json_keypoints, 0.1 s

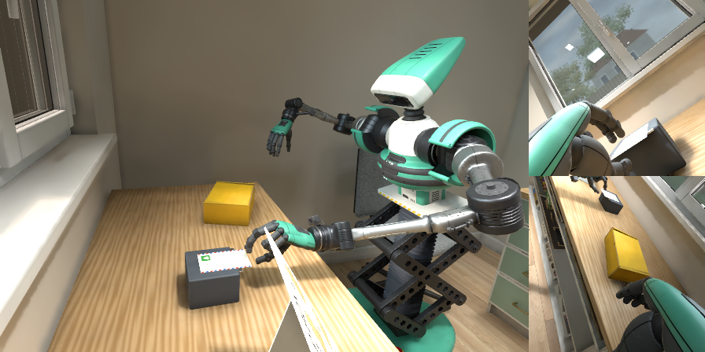R 415 -369 168, -1 0 -100, 77 64 0, 93, tips 15 -8 124, 21 101 125, 4 101 126, -12 102 122, -28 101 104. L 716 274 86, 82 -1 -58, -58 0 -82, 29, tips 15 -25 124, 24 -69 126, 6 -69 125, -10 -40 66, -21 -39 59. Base. Camera 914 916 495, -30 -90 -31, -95 30 5
{"right": {"points": [416.0, -369.2, 288.5, 372.0, -405.1, 168.6, 458.7, -332.2, 168.4], "thumb": [14.9, -7.7, 124.3], "index": [20.7, 100.8, 125.4], "middle": [4.0, 100.6, 125.6], "ring": [-12.3, 102.0, 121.6], "little": [-27.9, 101.0, 104.1]}, "left": {"points": [617.8, 274.9, 155.5, 701.7, 273.6, 66.2, 730.0, 273.7, 106.3], "thumb": [15.1, -25.0, 124.4], "index": [23.6, -68.7, 125.5], "middle": [6.3, -69.3, 125.5], "ring": [-9.7, -40.1, 65.7], "little": [-21.4, -39.2, 59.4]}, "base": [0.0, 0.0, 0.000]}

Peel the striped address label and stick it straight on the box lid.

{"right": {"points": [415.5, -369.6, 288.7, 371.5, -405.4, 168.7, 458.2, -332.5, 168.7], "thumb": [14.9, -7.6, 123.9], "index": [20.4, 101.3, 126.0], "middle": [4.0, 100.8, 125.6], "ring": [-12.4, 101.9, 121.6], "little": [-27.9, 100.8, 103.7]}, "left": {"points": [642.0, 274.6, 153.0, 725.9, 273.6, 63.7, 754.3, 273.6, 104.0], "thumb": [15.2, -24.8, 124.8], "ring": [-9.7, -40.1, 65.6], "little": [-21.2, -39.2, 59.4]}}
